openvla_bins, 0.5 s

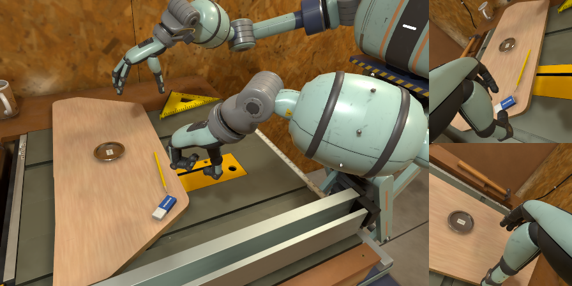R -195 -142 748, -14 81 57, -95 6 -32, 94, tips 14 -8 124, 21 101 126, 4 101 125, -12 102 122. L -39 56 542, -7 81 58, 91 29 -30, 21, tips 17 -22 106, 17 -72 108, 6 -43 74, -10 -40 66. Camera 488, 6 -80 -59

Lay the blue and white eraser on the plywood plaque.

128 128 128 128 128 128 249 128 128 128 128 128 128 128 128 128 128 128 128 139 122 125 128 128 128 56 128 128 128 128 128 128 128 128 128 128 128 128
